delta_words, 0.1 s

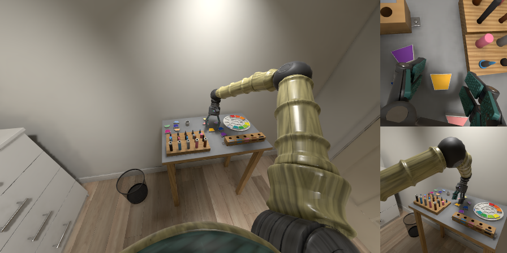R 170 605 774, -8 92 -37, -98 0 22, 74. Camera 666, 0 62 78, 100 0 0

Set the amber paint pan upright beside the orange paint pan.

R right 0 cw 1
